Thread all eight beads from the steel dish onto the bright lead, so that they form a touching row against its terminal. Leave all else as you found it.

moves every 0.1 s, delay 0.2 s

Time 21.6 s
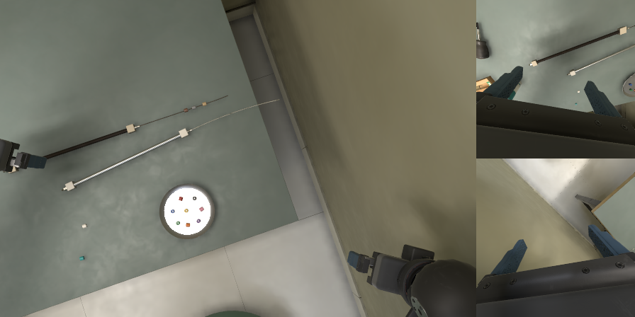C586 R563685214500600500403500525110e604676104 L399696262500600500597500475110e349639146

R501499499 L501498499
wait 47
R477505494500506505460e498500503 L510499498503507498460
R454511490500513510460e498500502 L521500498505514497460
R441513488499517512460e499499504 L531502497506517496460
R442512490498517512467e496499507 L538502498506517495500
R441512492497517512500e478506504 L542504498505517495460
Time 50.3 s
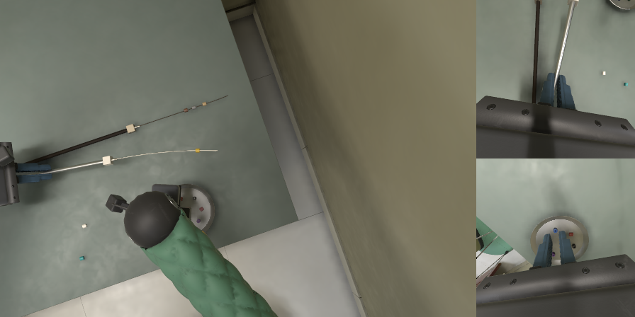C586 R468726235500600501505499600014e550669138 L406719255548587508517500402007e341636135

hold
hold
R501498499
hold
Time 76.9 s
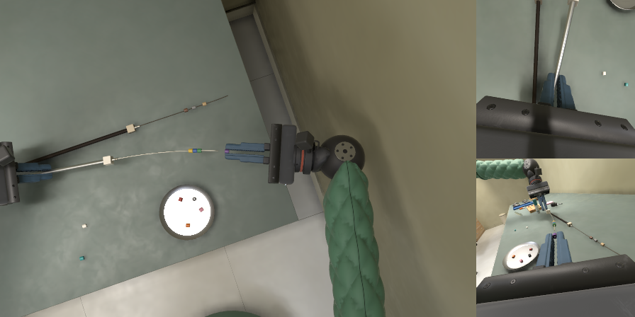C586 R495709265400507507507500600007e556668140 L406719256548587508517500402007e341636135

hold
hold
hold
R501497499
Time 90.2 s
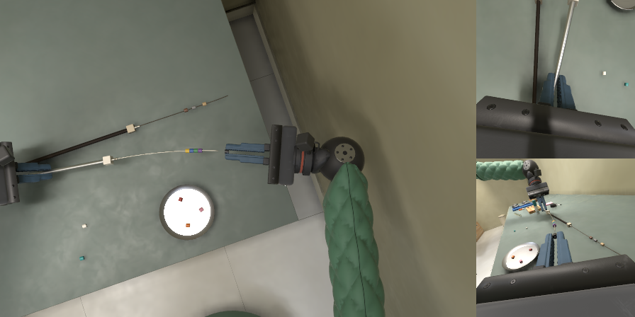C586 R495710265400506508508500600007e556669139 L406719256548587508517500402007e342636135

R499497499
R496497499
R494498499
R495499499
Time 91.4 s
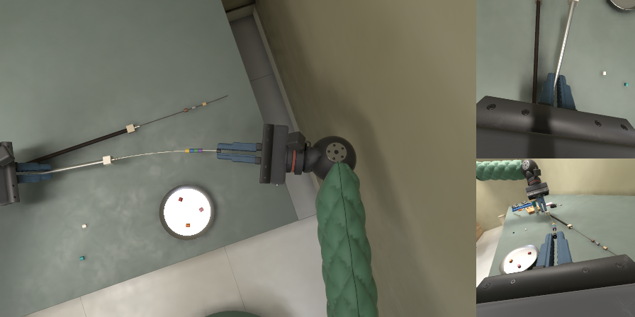C586 R491710265400506508508500600007e554668140 L406719256548587508517500402007e342636135

R495498499
R496499499
hold
hold
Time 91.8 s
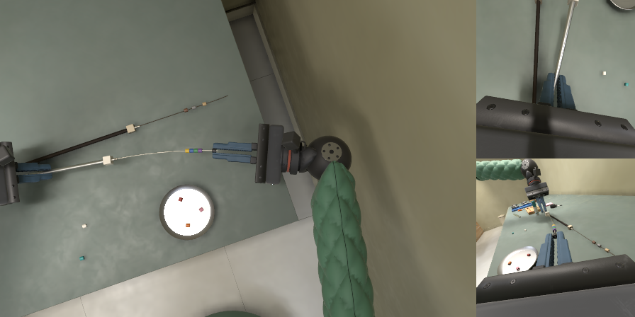C586 R489710265400506508508500600007e552668140 L406719256548587508517500402007e342636135

hold
hold
hold
hold
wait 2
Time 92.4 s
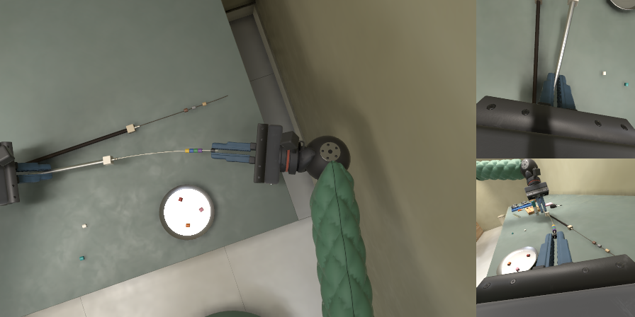C586 R488710265400506508508500600007e552668140 L406719256548587508517500402007e342636135

hold
R492498499500498500500
R484498499500496500500
R482498499501495501500
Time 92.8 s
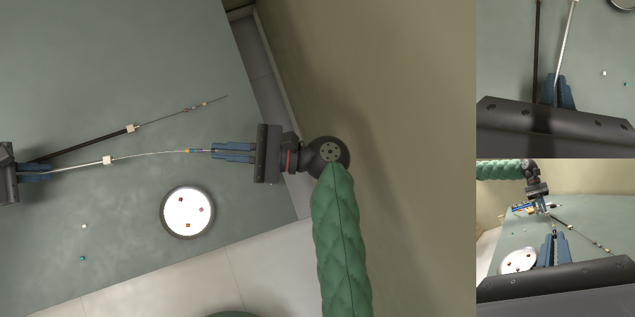C586 R488710265400506508508500600007e552668140 L406719256548587508517500402007e342636135

R488499498501495501508
R494498498
hold
hold
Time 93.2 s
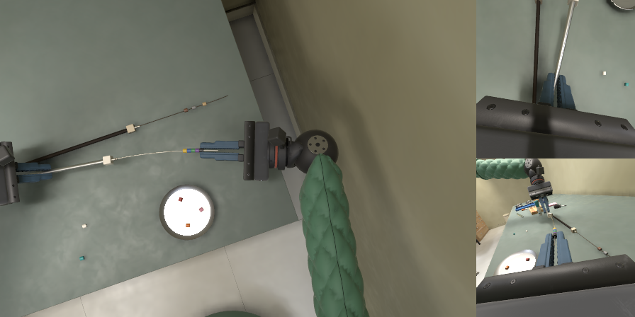C586 R482710265400505502502500600007e550664145 L406719256548587508517500401007e342636135

R502497497500500499500
R505490497500500495500
R509484495500500489500
R507483485499500481500
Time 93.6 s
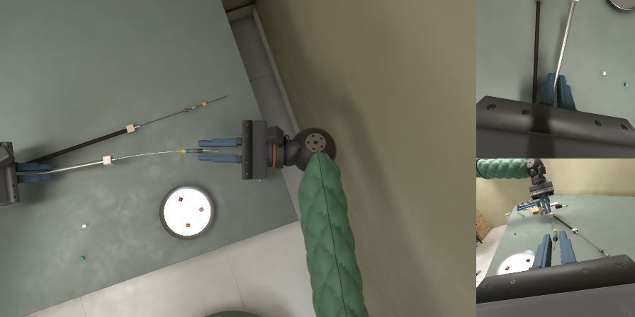C586 R482710265400506501501500600015e550665144 L406719255548587508517500402007e341636135

R502490474499500474500e524517473
R497494468499501471500e525515476
R495497468500501471500
R494499468499500471500
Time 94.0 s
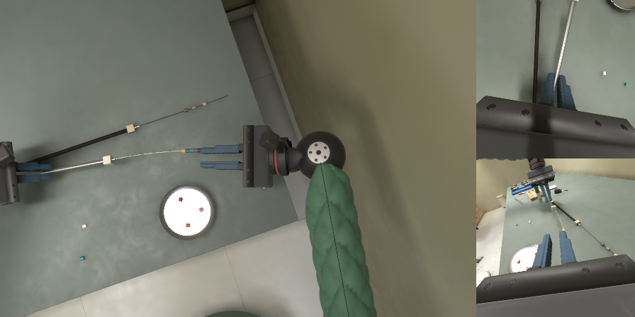C586 R484705260405531501501501600015e557671135 L406719256548587508517500402007e341636135

R494500469499500470500
R494501469499500469500
R493501469499500470500
R494504470499500470500
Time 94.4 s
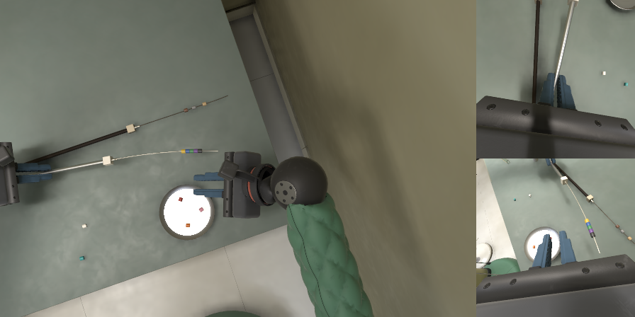C586 R481705246430571501503501600015e567675127 L406719255548587508517500402007e342636135

R495508472499501470500
R495515475499501469500
R496520481498500470500
R497524487498500470500e481486528
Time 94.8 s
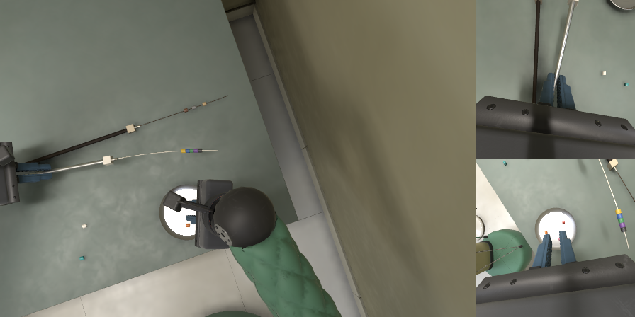C586 R479708235461592501504501600015e568674129 L406719255548587508517500401007e342636135

R499525491499500470500e477483530
R500523493499500469500e470482529
R500519494499501470500e464481528
R499512496499501470500e460480529
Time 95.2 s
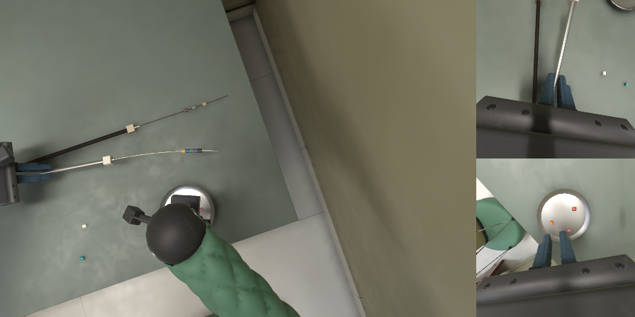C586 R477719229508600499505501600015e559668140 L406719256548587508517500402007e342636135

R500507496499500472500e459479526
R500501498500500481500
hold
R502498499500500499500
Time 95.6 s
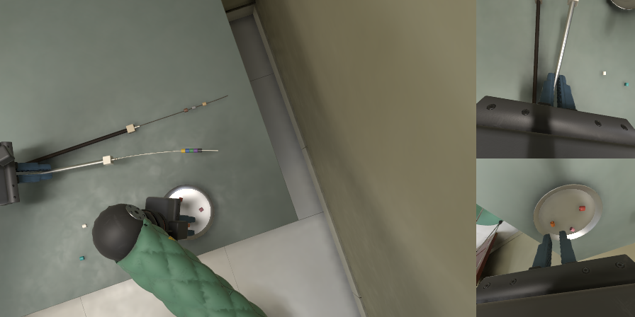C586 R477725228547588497506500600015e547662148 L406719256548587508517500402007e342636135

hold
L501497499
hold
hold
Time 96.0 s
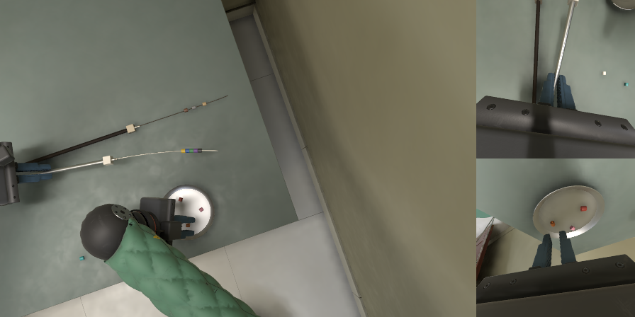C586 R477724228550587497506500600015e547662149 L406719255548587508517500402007e342636135

hold
R500505498
R500511498
R500512498
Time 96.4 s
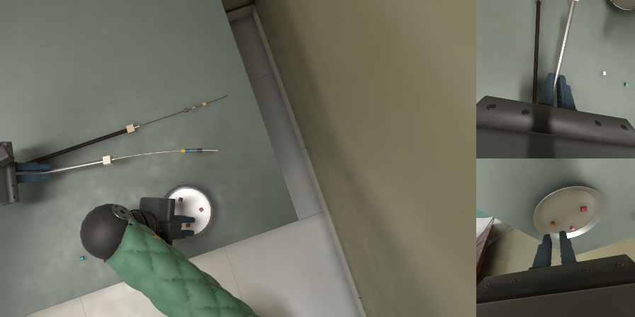C586 R477724228550587497506500600015e546662149 L406719256548587508517500402007e342636135

R500507499 L500498498
R500505499
hold
hold
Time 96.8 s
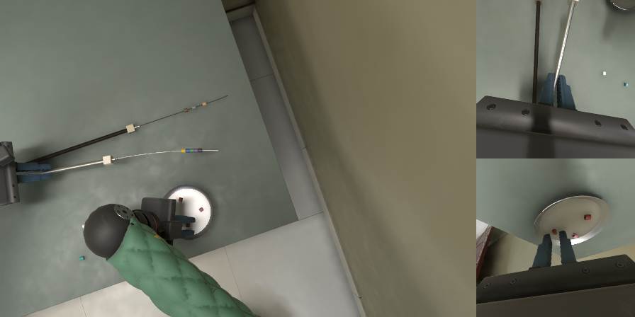C586 R477729228550587497506500600015e545662148 L406719255548587508517500402007e342636135

R501499499500501500492
hold
hold
L501498499
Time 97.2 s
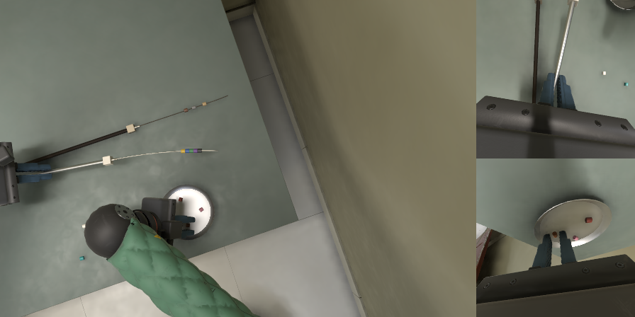C586 R476730228550587496507500600007e544662148 L406719255548587508517500402007e342636135

R502495499
R506478503500500500497
R512460509e510491514
R521453518500500499500e515487520
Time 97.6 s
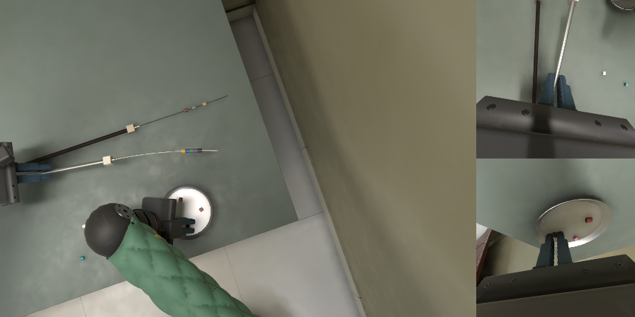C586 R477729228550586496507500600007e545662148 L406719255548587508517500402007e342636135

R530461524e516485522
R537469530500501498500e516483523
R539475532500501498500e516480525
R538480531e514480524
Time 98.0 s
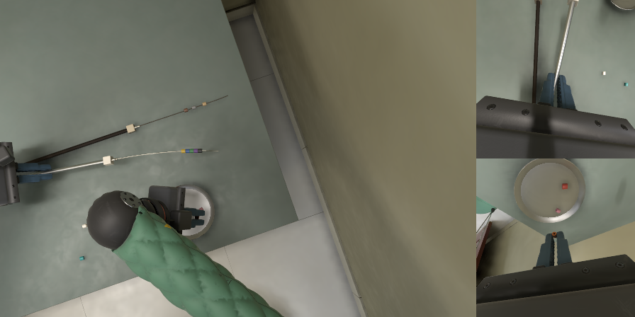C586 R484714235551586497507500600007e552659153 L406719255548587508517500402007e342636135

R533483527500501498500e510483520
R520489515
hold
hold
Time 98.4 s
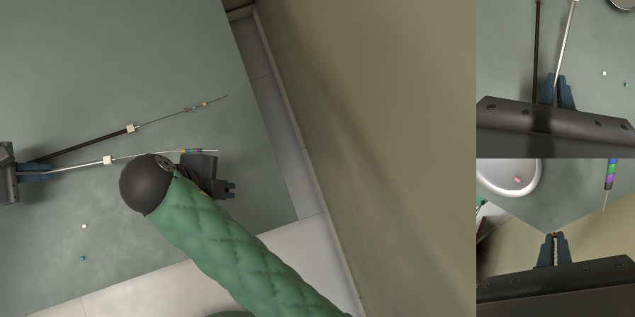C586 R499706247553585496508500600007e561653160 L406719256548587508517500402007e341636135

hold
hold
R501499499
hold
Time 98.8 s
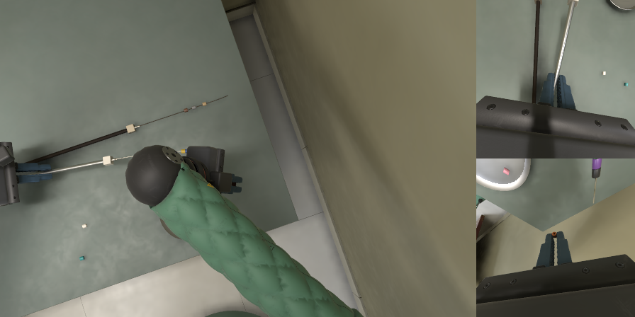C586 R501705249553585496509500600007e562652161 L406719255548587508517500402007e341636135

hold
hold
hold
hold
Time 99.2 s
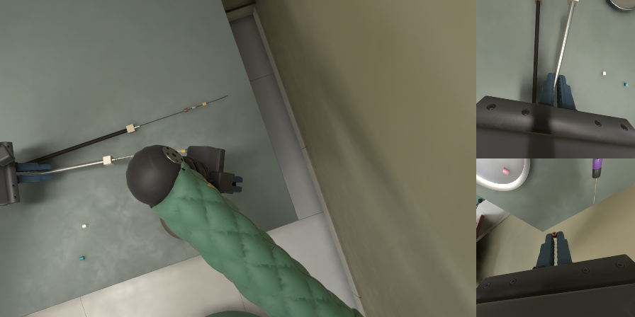C586 R501705249553585496509500600007e562652161 L406719255548587508517500401007e341636135

hold
hold
hold
hold
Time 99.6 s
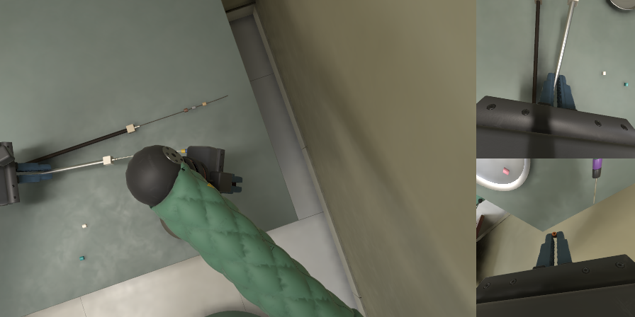C586 R501705249553585496509500600007e562652161 L406719255548587508517500402007e341636135

hold
R501499502
R502502518500499500500
R502506535
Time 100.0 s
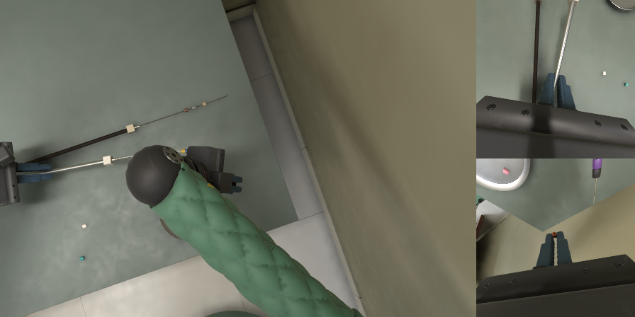C586 R501705249553585496509500600007e562652161 L406719255548587508517500402007e341636135

R500507539500499500500
R496506530
R494501517
R493499505
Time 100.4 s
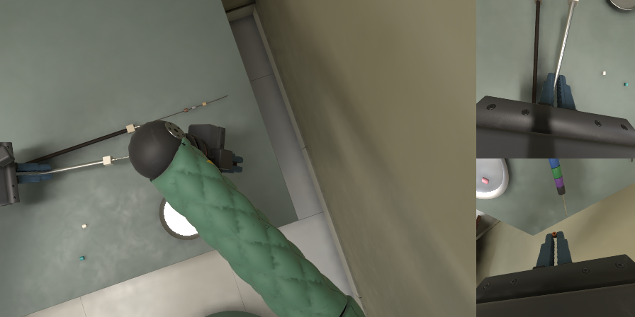C586 R501708260554584495508500600007e555646167 L406719255548587508517500402007e341636135

R495498499
R497498498
hold
hold
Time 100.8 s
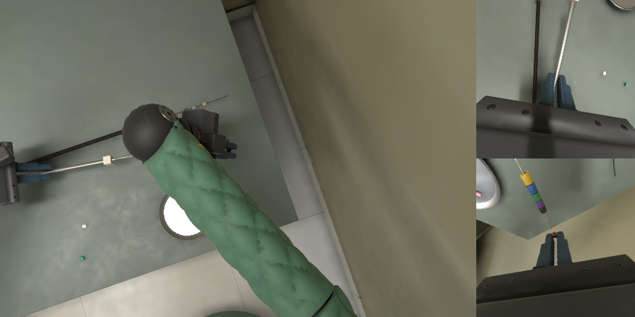C586 R498709265554584496507500600007e549643170 L406719255548587508517500401007e341636135

hold
hold
hold
hold
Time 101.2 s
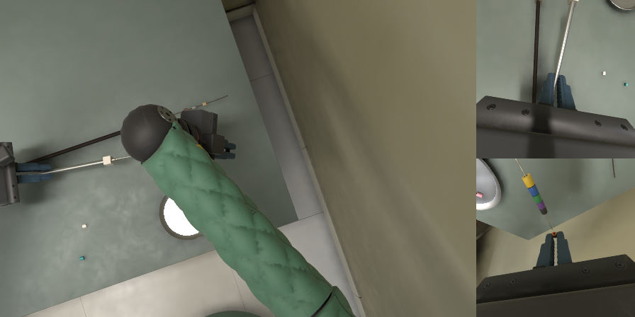C586 R498709265553584496507500600007e549643170 L406719255548587508517500402007e341636135

hold
hold
R500498499
hold
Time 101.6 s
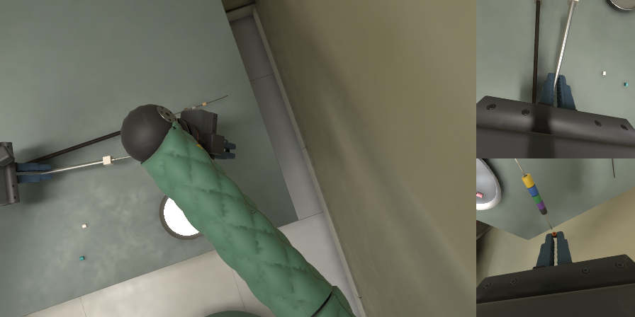C586 R498709265553584496507500600007e549643170 L406719255548587508517500402007e341636135

hold
hold
hold
hold
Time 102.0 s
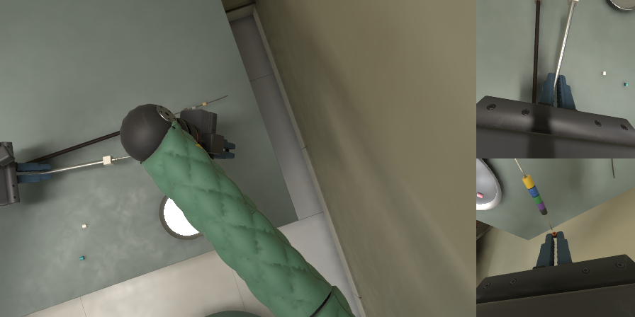C586 R497709265553584496507500600007e549643170 L406719255548587508517500402007e341636135

hold
hold
hold
R500498498
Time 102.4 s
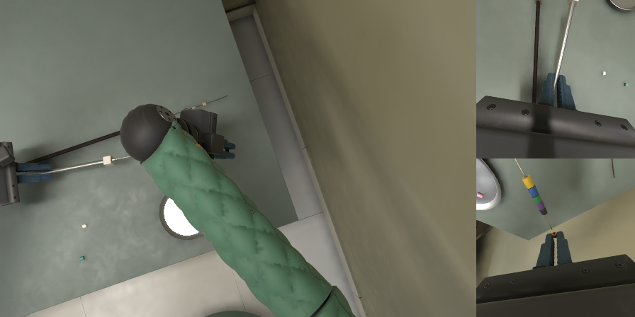C586 R498709265553584496507500600007e549643170 L406719255548587508517500401007e341636135

R498498498
R496498498e487490506
R495498499
R496498499
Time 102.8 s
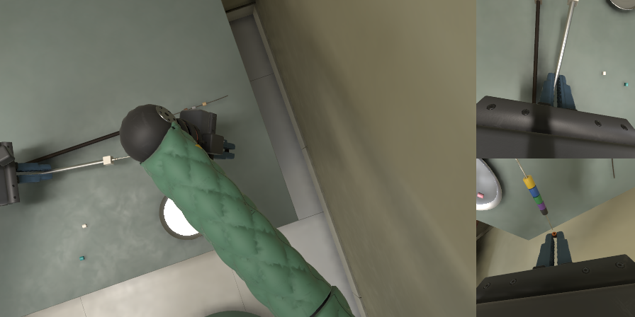C586 R497709265553584496507500600007e549643170 L406719255548587508517500402007e341636135

R496499499
R497499499
R497498499
R498498498
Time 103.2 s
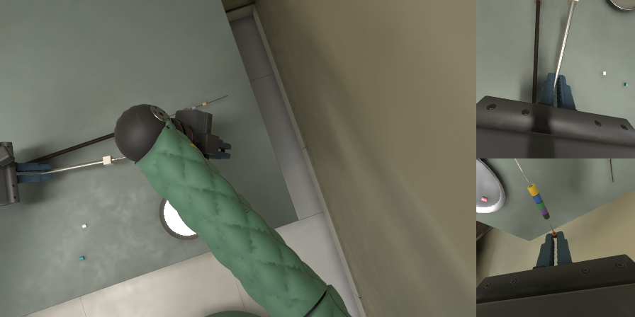C586 R495709265554584496507500600007e547642170 L406719255548587508517500402007e341635135

R497498498
R497498499
R496498499
R496499499
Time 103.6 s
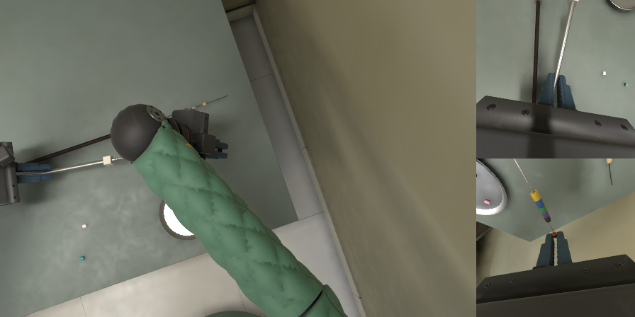C586 R494709265553584496507500600007e546641171 L406719255548587508517500402007e341635135

R495499499
R496498499
hold
hold
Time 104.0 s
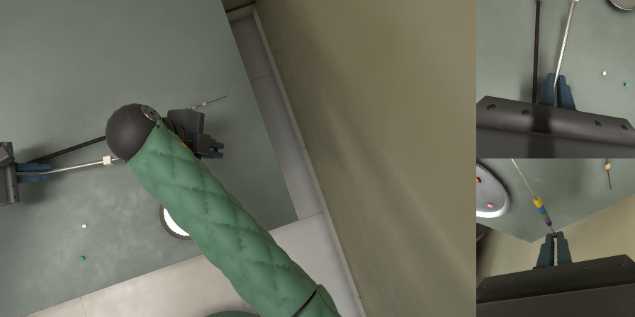C586 R492709265553584496507500600007e543641171 L406719255548587508517500402007e341635135

hold
hold
hold
hold
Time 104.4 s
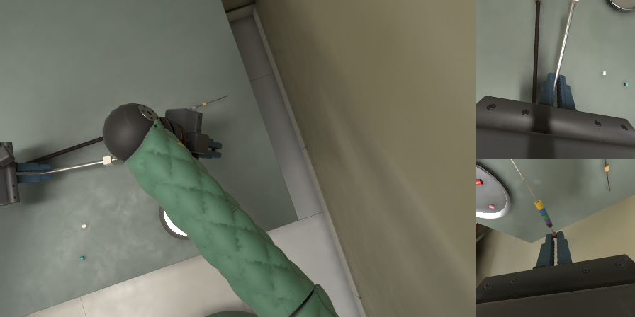C586 R491709265553584496507500600007e543641171 L406719255548587508517500401007e341635135

hold
hold
hold
hold
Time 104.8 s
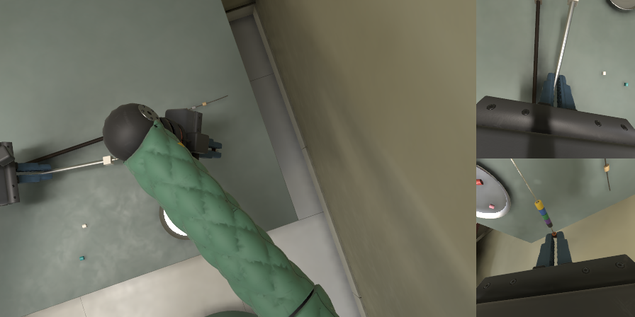C586 R491709265553584496507500600007e543641171 L406719255548587508517500402007e341635135

hold
hold
hold
R492498499500498500500
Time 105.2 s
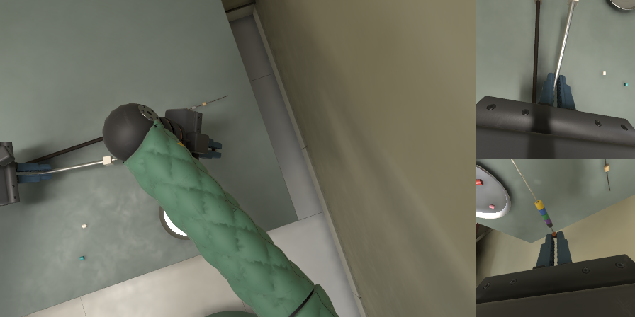C586 R491709265553584496507500600007e543641171 L406719255548587508517500402007e341635135

R484499499500496500500
R482498499500495500500
R488499499500496500508
hold
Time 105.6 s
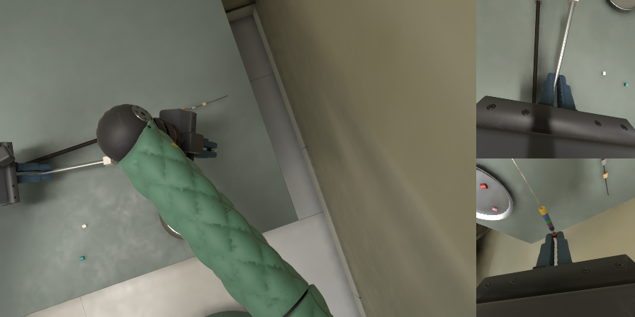C586 R487709265554584498504500600007e539639171 L406719255548587508517500402007e341635135

hold
hold
R502497497500499500500
R505490490500496500500
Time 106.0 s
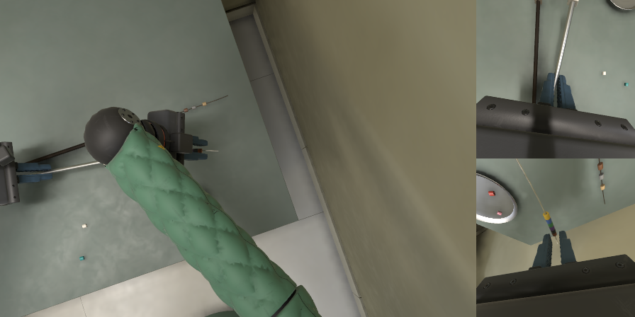C586 R484709266554584499501500600015e538639171 L406719255548587508517500401007e341635135

R509486481500493501500
R507496468500488501500e530519488
R501510458500484501500e530523483
R496523453500482501500e524524479
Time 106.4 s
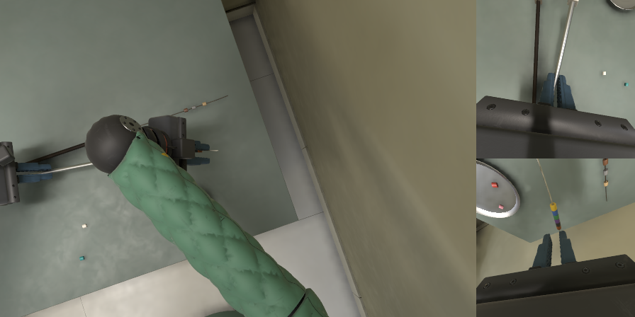C586 R486707262553585502496500600015e544643169 L406719256548587508517500401007e341635135

R495527457499482501500e519521479
R495529466499481501500e515515483
R496529474499481502500e514511487
R498523483499481502500e513505493
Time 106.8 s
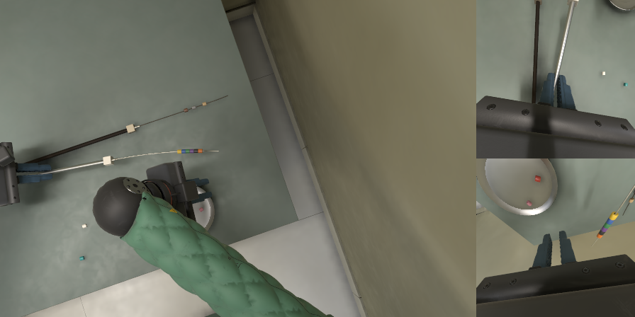C586 R485714245550585514472500596015e558653160 L406719255548587508517500402007e341636135

R499515490499483502500
R500507494500489501500
hold
hold
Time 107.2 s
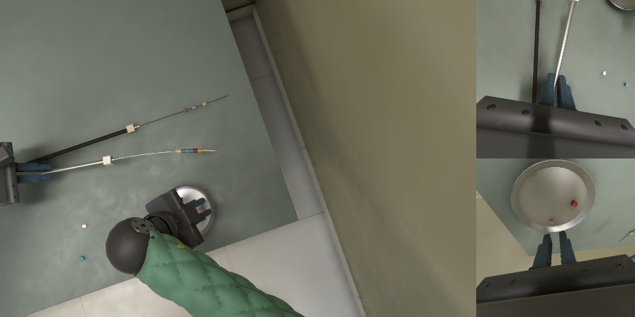C586 R484724238543587526448500585015e566657156 L406719255548587508517500402007e342636135

hold
hold
hold
hold
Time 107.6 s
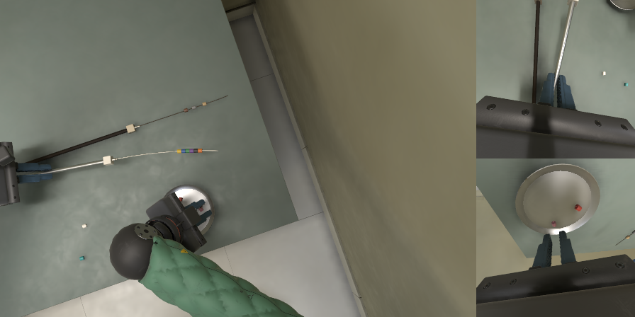C586 R484725237542587528445500583015e567657155 L406719255548587508517500402007e342636135

hold
hold
R494499503500490500500
R487499507500480500500
